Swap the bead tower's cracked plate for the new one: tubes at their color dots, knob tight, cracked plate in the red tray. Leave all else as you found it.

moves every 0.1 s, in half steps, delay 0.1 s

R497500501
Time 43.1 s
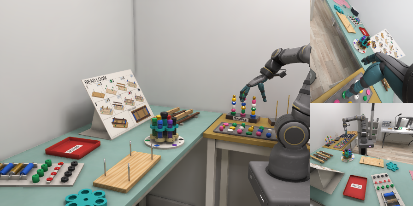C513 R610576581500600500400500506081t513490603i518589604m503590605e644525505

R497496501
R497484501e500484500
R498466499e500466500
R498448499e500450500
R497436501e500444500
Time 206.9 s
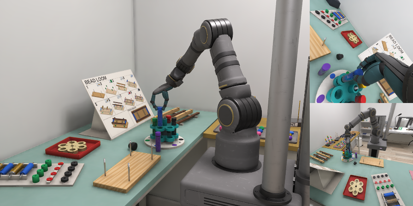C513 R506581569500600500403500525016t513525604i518554605m503554604e549502497

R497536501
R498550499
R498560499
R500562500
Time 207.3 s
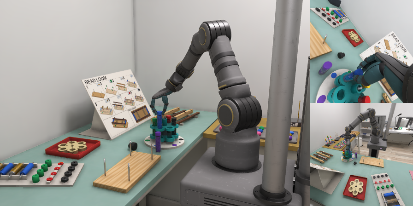C513 R505588569500600500403500525016t513525604i518554605m503554604e549503498

R500552500
R500538500
R500520500
hold
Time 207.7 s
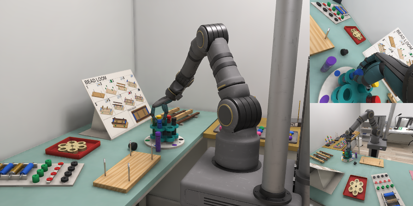C513 R505596569500600500403500525016t513525604i518554605m503554604e547506502

R500502500
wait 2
Rt500506499i500496499m500498500
Rt500501500i500500501m500500501
Rt500499500i500501500m500501500
R499496502t500499500i500502500m500502500
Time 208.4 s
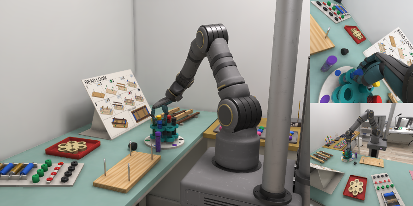C513 R505597569500600500403500525018t513524604i518555606m503555605e547506503

R499476502t500498499i500502499m500503499
R499456497500498500500t500498500i500503500m500503500
R498458478500486500500t500494500i500506500m500506500
R496478459500470500500t500494500
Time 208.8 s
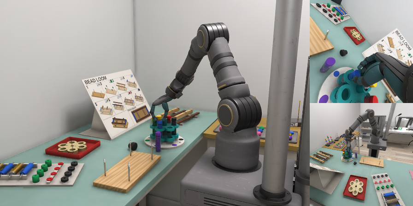C513 R505592569500600500403500524023t513522604i518558605m503558605e548505501

R493504443500460500500t500495500
R494520437500456500500m501502500
R492526436500454500500i500501500
R494528437500454500500
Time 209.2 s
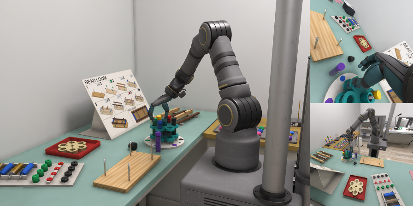C513 R504593560500600500400500502033t513517604i518562605m503562605e549503499

R493524446498454499500t500499500e488506505
R496520457498456499500
R497512473498468499500
hold
